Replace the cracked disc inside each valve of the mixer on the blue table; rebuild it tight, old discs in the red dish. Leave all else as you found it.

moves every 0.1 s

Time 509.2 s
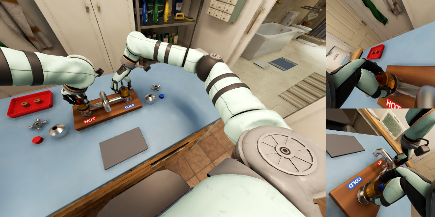C552 R465595344501600500413501450035t512515604i520563605m505563605e551552333 L425596322500600499597500474035t513486604i520438605m505438605e413519258

R501499499500553500500 L501498498500553499500
R500499499500553500500 L501498498500553499500
R500499499501553501500 L500498498500553499500
R501499498501552501500 L500498498500553499500
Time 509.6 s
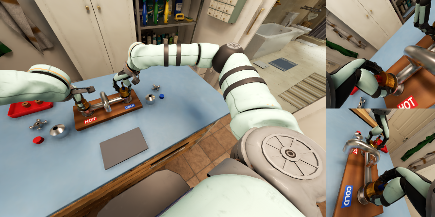C552 R465596345501600500404501528035t512515604i520563605m505563605e560542333 L425596322500600499548499413035t513485604i520437605m505438605e396526245

R501499499500551501500 L500498498500552499500e477517475
R501499499500551501500 L500498498500550499500
R501499499500550500500 L501498499501549499500
R501499499500549500500 L500498499501549499500e491536497
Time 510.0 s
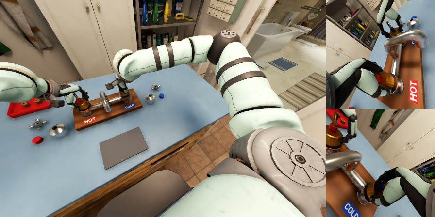C552 R465595344500600499451500587035t512515604i520563605m505563605e550535332 L426596322499600499473499404035t513485604i520437605m505437605e388532236

R501499499501551499500 L500498499500550499500
R501499499500553499500 L500498499500552499500
R501499499500553500500 L501498499500553499500
R501499499501551500500 L501498499500552499500
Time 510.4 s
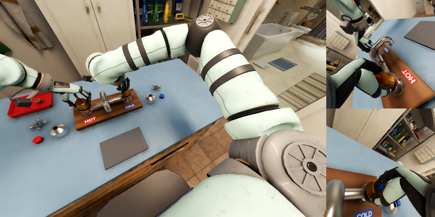C552 R465596345500600499527501596035t513515605i520563605m505562605e530527326 L426596322499600500413499451035t514484604i520437605m505437605e390548242

R501500499501544499500e453482473 L501497499500545499500t499486497e527517534
R501500499500535499500e456476466 L501497499500535500500e527516530
R501499499500520500500e472485476 L501498498500520501500
hold
